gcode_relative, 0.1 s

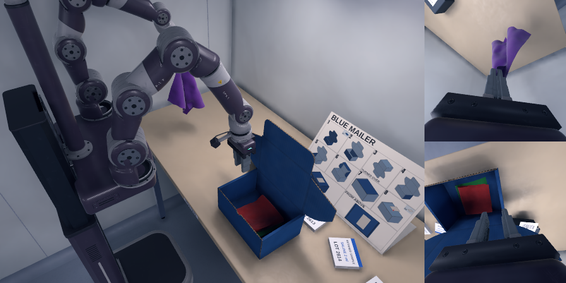R 397 -285 199, 4 -6 -100, 2 100 -6, 30. L 432 173 381, 35 6 -93, -58 80 -17, 2. Base. Camera -64 -870 951, 38 65 -66, 85 -53 -3

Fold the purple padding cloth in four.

T1 G91 G1 X-1.1 Y7.0 Z2.8 A0.2 B-0.7 C-0.4 S30.2
T2 G91 G1 X-1.0 Y0.0 Z-0.3 A0.8 B0.3 C-3.8 S0.0
